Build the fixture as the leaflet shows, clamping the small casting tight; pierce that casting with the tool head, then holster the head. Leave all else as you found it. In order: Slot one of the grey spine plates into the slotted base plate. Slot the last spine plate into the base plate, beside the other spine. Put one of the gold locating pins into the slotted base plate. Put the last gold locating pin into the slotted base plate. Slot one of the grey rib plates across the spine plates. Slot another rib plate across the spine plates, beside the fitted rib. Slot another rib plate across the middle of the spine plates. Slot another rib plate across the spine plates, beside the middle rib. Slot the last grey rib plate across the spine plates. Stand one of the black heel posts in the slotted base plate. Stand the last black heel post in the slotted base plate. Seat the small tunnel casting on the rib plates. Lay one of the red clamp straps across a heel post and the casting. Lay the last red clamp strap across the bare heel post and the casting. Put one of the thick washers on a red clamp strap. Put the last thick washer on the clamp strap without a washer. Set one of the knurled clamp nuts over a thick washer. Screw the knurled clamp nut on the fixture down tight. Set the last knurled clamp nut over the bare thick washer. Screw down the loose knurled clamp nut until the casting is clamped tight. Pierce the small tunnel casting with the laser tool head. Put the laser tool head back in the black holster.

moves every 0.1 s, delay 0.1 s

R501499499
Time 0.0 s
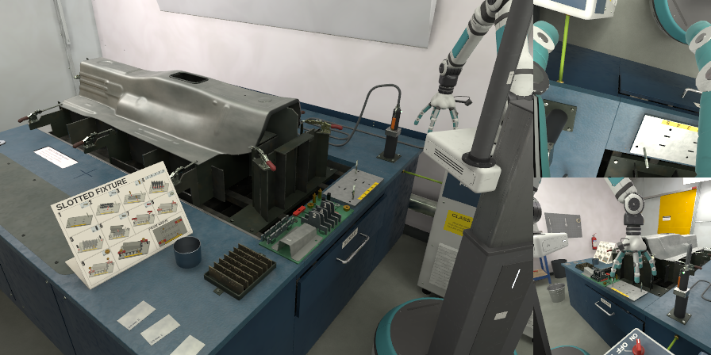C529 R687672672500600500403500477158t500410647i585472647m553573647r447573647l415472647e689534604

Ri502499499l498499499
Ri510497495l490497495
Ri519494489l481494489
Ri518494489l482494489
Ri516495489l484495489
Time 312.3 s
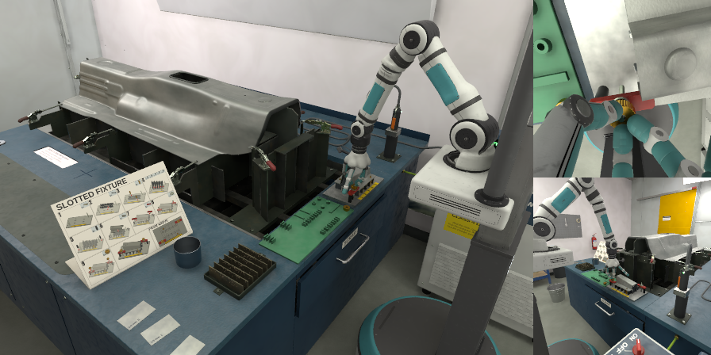C529 R592720629499600501595501470009t500487647i613464629m508509646r494510646l387464629e623565598

R502504498500502500500r496501502
Rm498509503
hold
R502503497m498510503
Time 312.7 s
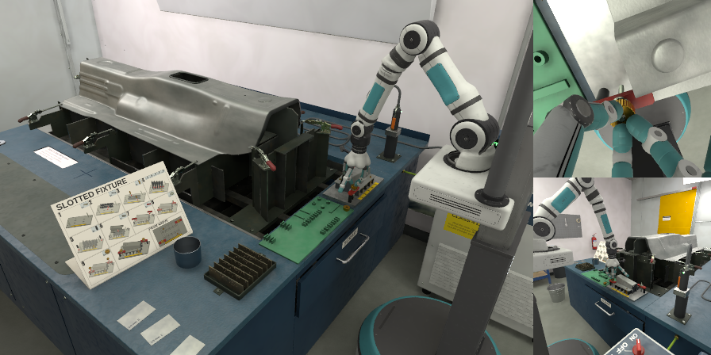C529 R592720629500600501592501462008t500487647i613464629m507509647r493510647l387464629e623565598

R502499497
R502497497500495500500t500498500m500512503r495503501
R501497499500476500500t500495500m503512502r496506500
R501498500500458500500t500492500m507505499r497507499
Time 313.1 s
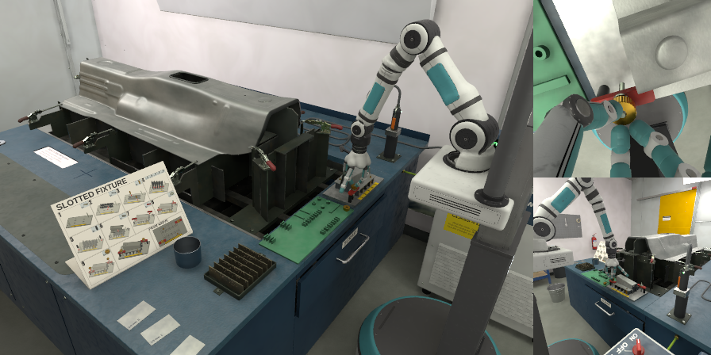C529 R592719628500600501595500469016t500486647i613464629m506519649r490511648l387464629e623564597

R501499500500451500500t500490500m508501497r496508499
R501499500500450500500t500491500m507500498r496507500
R501499500500450500500m504500499
R501499500500450500500t500498500r499502500
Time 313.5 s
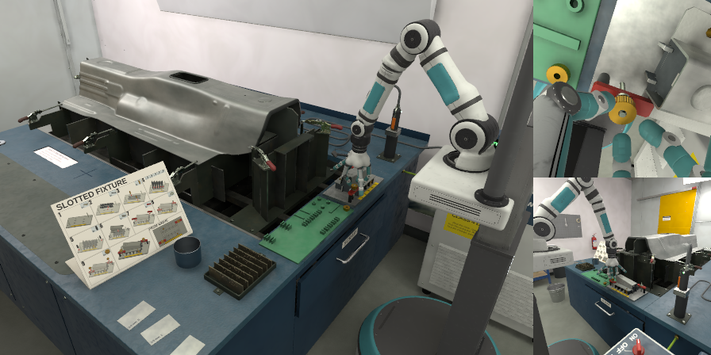C529 R592719629500600500591500540034t500475647i613464629m514521647r485520647l387464629e623564597

R501499500500450500500
R501499500500450500500
R501500500500450500500
R500500500500450500500
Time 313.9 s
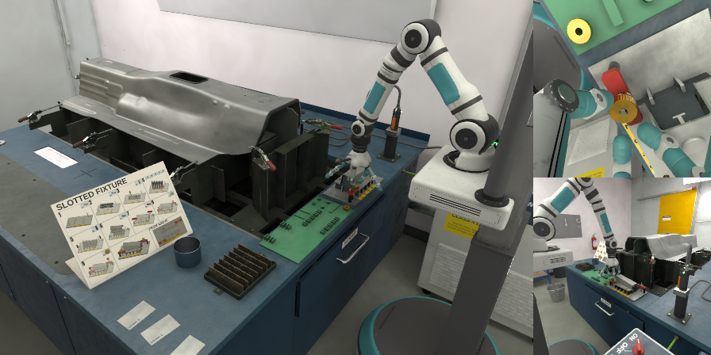C529 R593718628500600500540500592034t500474647i613464629m509521645r485521647l387464629e623564597

R499501501500449500500m507502502
R498501501500449500500m510504503
R500500500500450500500m504501501
R501499500500450500500m501499500
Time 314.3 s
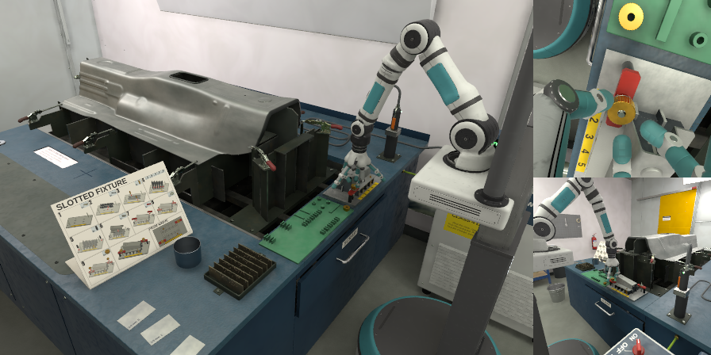C529 R592719629499600500457500590036t500474647i613464629m516522647r485521647l387464629e623564597

R502499499501450500500
R501499500501456500500
R499500501500474500500r501505501
Rr500508502
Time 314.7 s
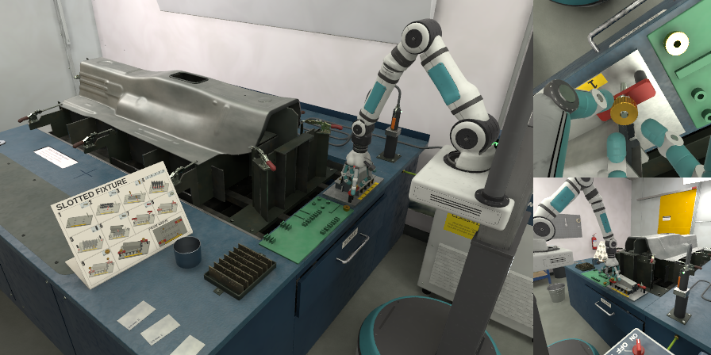C529 R593718628500600501415499553033t500474647i613464629m516521647r483513644l387464629e623563597

Rr502512503
Rr502514504
R499501500501498499500r502516505
R499500500504494497500r499516505
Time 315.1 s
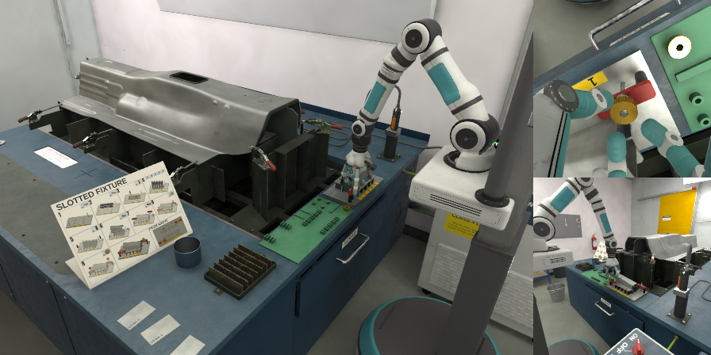C529 R593718628500600501413499550033t500474647i613464629m516521647r488517645l387464629e623563597

R499500499507491495500r497514504
R500498498509489494500r499501500
R500497498511487494500r500495499
R501497498512487494500r500493498
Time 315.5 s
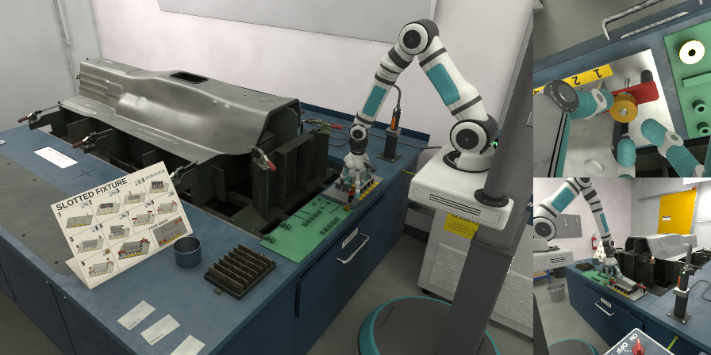C529 R592718628507599515406501535039t500474647i613464629m516521647r485526648l387464629e620563592

R501497497512487495500r500495499
R500497498512487495500
R501498498512487496500
R501500499510485498500
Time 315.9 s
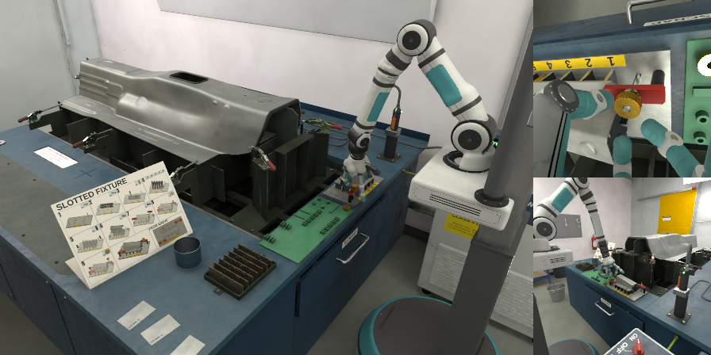C529 R592717628509594534401504516036t500474647i613464629m516521647r485522647l387464629e616563587

R502502500505480499500
R502503500502476499500
R503504500501476500500
R503505500501477500500
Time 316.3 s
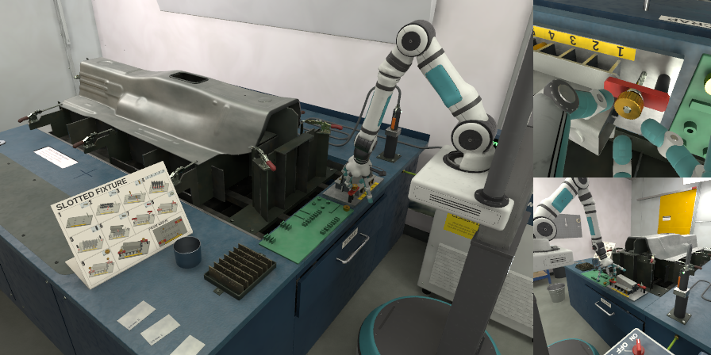C529 R592718628500592539401505488036t500474647i613464629m516521647r485522647l387464629e616563587

R502506500500479500500
R502506500500483501500
R502507500500489501500
R501508500500495500500
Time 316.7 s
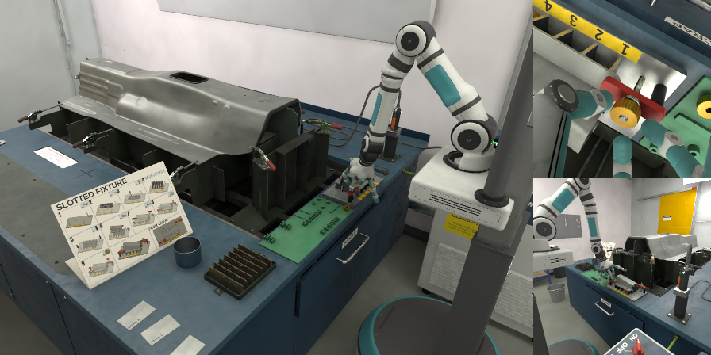C529 R593721628489592538408505462036t500474647i613464629m516521647r485522647l387464629e617564590

R500506500
Rr500499500
Rt500504500m498497500r502496500
Rt500505500m497497500r503495500
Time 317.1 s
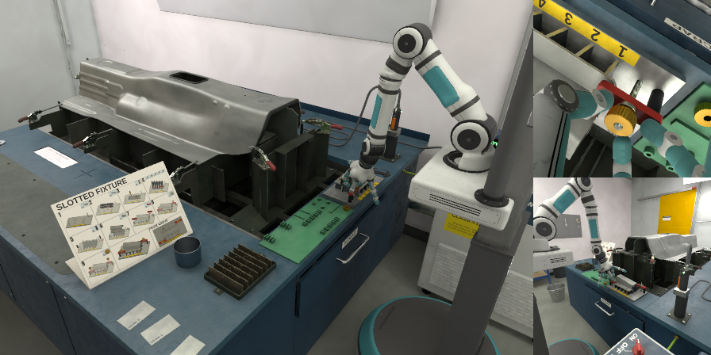C529 R592723628488592538409505459035t500474647i613464629m515521646r485521647l387464629e616566592

Rt500505500m497496500r503496500
Rt500505500m497496500r504495500
Rt500505500m497496500r504495500
Rt500500499m497496500r501499499
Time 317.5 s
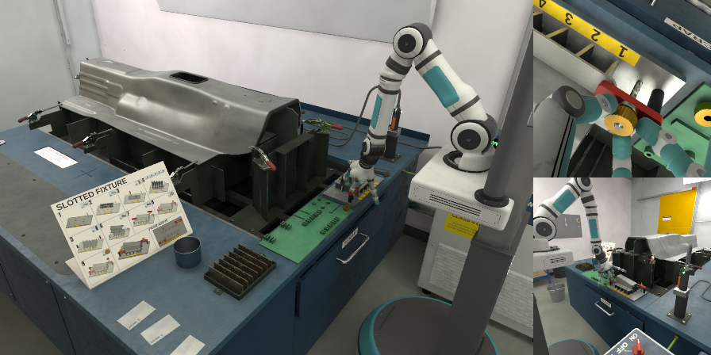C529 R592723628488592538409505459025t500480647i613464629m512516647r488516648l387464629e616566592

Rt500508496i499500501m496495497r505494496l501500501
Rt500520488i495501505m490486490r511485489l504501503
Rt500528481i494502505m486480484r516478483l506502505
Rt500523486i494502505m489484488r513482487l506502505
Ri494502505m489485489l506502505
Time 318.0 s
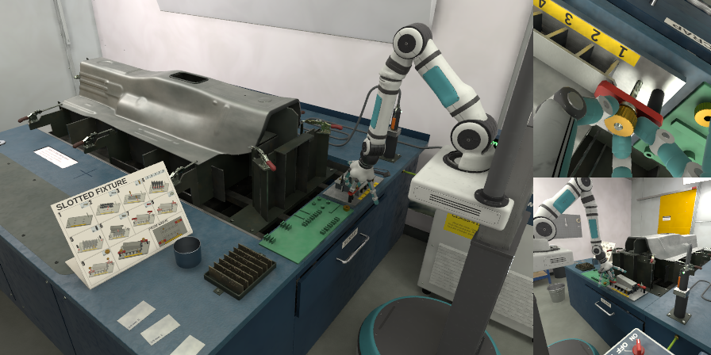C529 R592724628488592538409505459021t500482646i609465633m511514646r489515647l391465632e616566592

Ri494502505l506502505
R501499500500504500500i494502505l506502504
R501499500500510500500i494502504l506502504
R500499500500517500500m488485489l507502504
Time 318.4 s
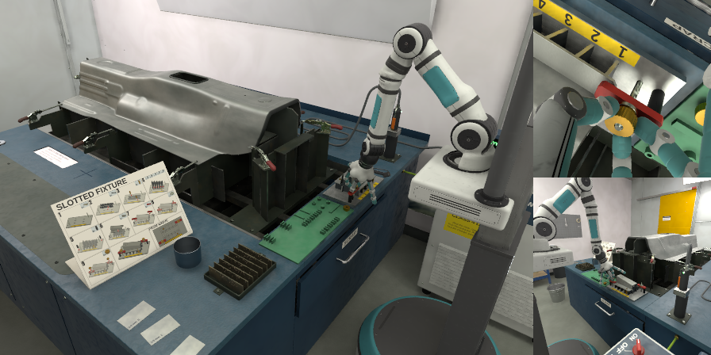C529 R593724628490592538407505463021t500482646i602467639m511514646r489515647l399467638e615566592

R500499500500523500500l507502504
R500499500500523500500i497501502r511482488l506502504
R500499500501519500500i496501502l505502503
R501499500501513500500i496501502m486486488l505502503
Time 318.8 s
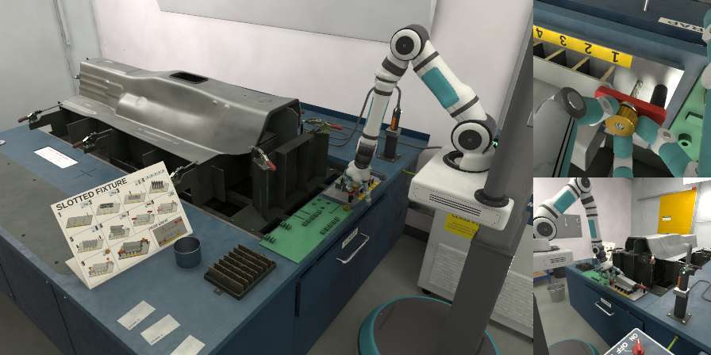C529 R592723628502592539400505493021t500482646i597469642m512514646r490515646l406470643e612567589

Rt500525484m484484487r512480486l504501502
Rt500527481i497501501m483482484r513477483
Rt500530478i497501501m481480482r515475481
Ri497501502
R501499499500505500500i497501501r514475481
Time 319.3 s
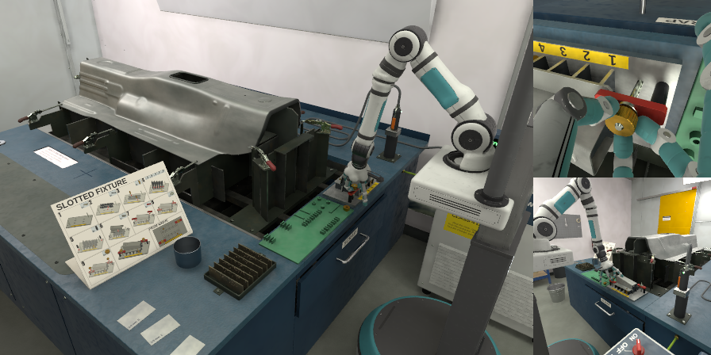C529 R592724628505592540400505501020t500482646i592470644m512514646r490515646l410471645e611567589

R501499499500511500500
R500499500500517500500
R500499501500522501500
R500499501500525501500
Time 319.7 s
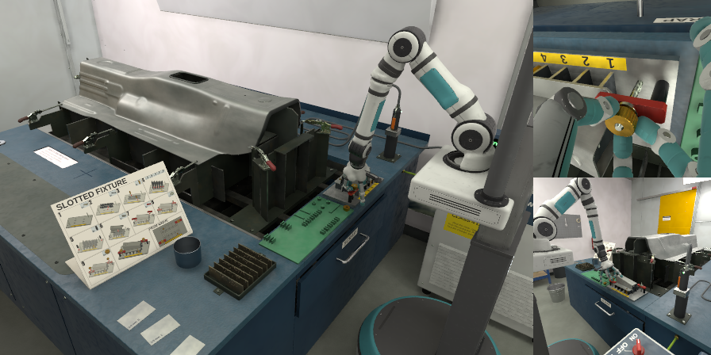C529 R592724628510592538401505515020t500482646i588471645m512514646r490515646l410471645e610568589

R500499500500526500500
R500499500500523500500m480481483
R500499500500519500500
R501499500500513500500
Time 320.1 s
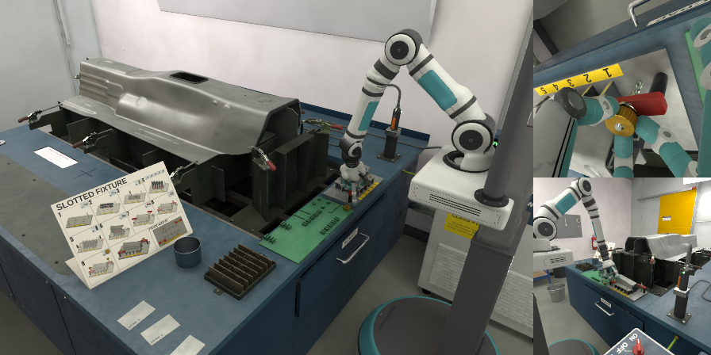C529 R592724628523592532414504551020t500482646i588471645m512513646r491515646l410471645e608571589

hold
R501499499500502500500t501530478m479482482r512474481
hold
Rt501528480m480482483r513476483
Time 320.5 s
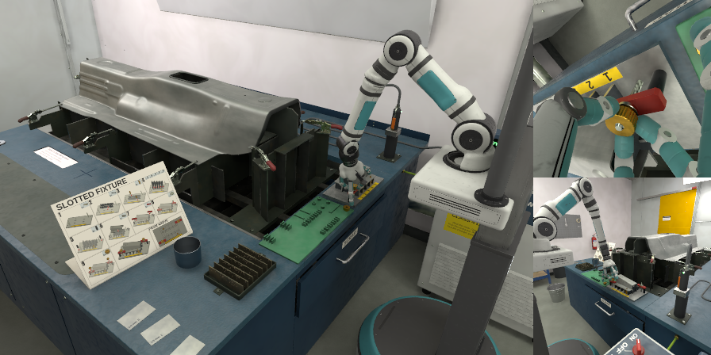C529 R592724628526592530419504558021t500482646i588471645m513513646r491516646l410471645e608571590

Rt500515492m490491493r506487493
Rt500499500m500500501r500499500
Rm500501500r499500500
Rr499500500
Rt500500499m500501499r500500499
Rt500499499i502499499r499500499l498500499
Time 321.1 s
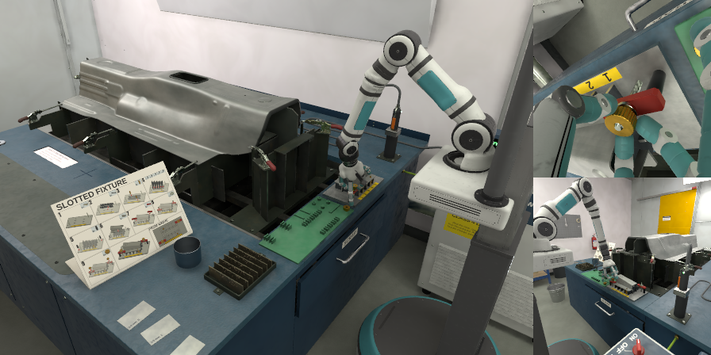C529 R592723628526592530419504558025t500479647i588471645m514515646r490518647l410471645e608571590

Rt500495500i504499498m503504500r496504499l496499498
Rt500495500i512496494m503506500r495504499l487496493
Ri513496492m502506501r496503500l487496492
Ri515495490m500503501r498501500l487496491
R502499501500496500500i513496490r498500501l489496492
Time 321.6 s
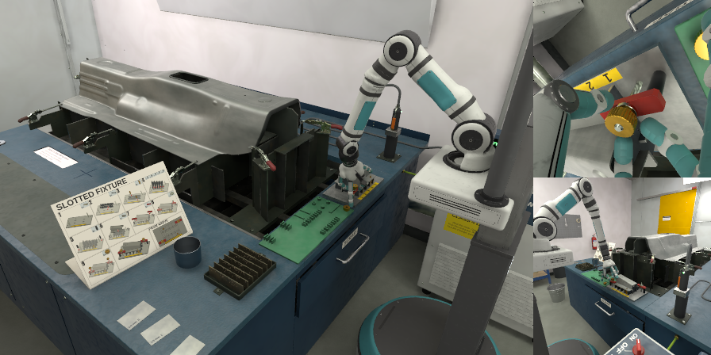C529 R592724628526592529419504558035t500474646i600467639m516520646r486521646l398467638e608571590

R502499501500491500500i510497493l491497493
R502499500500482500500m499500500r498500501l494498495
R503499500500472500500i503499498
R503499499500469500500
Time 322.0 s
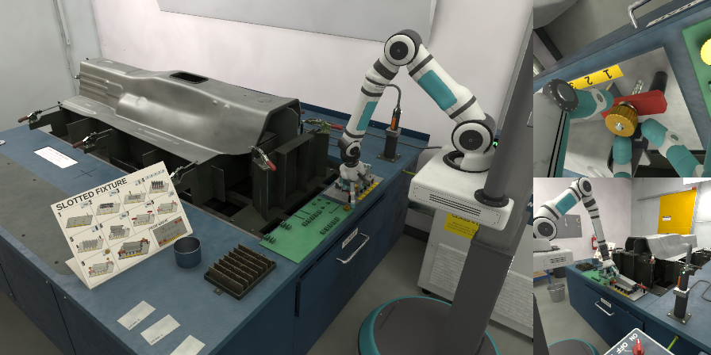C529 R592724628522592533411505546036t500474646i612464630m516521647r485521647l388464630e608570589

R503499499500470501500
R503499499500472501500r501500500
R503499500500473500500
R502499500501473500500
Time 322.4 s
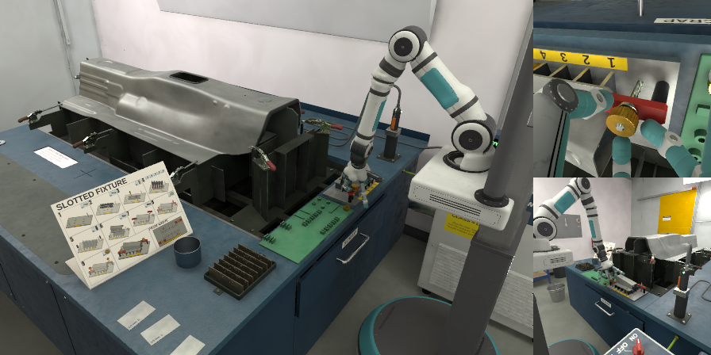C529 R593723628503592539400505498036t500474646i612464630m515521646r484521647l387464629e612567590

R502500500501474500500
R502500500500479500500
R502499500500484500500
R501499500500491501500
